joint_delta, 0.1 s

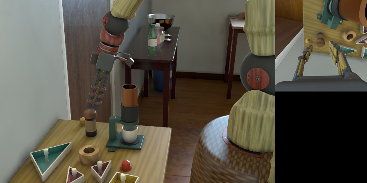R joints 17 8 33 101 27 27 -67, 582 -104 141, 26 14 -95, -45 89 1, 65. Torso joints 269. Camera 24 895 646, 34 -86 -39, -93 -37 0

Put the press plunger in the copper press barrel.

R501498506498508497471500
